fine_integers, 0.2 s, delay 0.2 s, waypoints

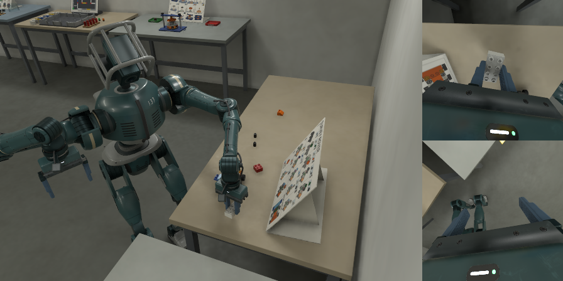R 369 -361 306, 0 0 -100, 0 -100 0, 110. L 596 103 69, 1 1 -100, -95 -31 -1, 30. Base. Camera 1295 -411 996, -69 44 -58, 58 81 -7
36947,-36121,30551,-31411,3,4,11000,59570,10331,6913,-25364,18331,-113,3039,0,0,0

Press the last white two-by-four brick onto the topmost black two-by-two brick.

36949,-36108,30495,-31412,4,-3,11000,55843,13096,9511,-22552,21768,-35,120,-12,-6,7
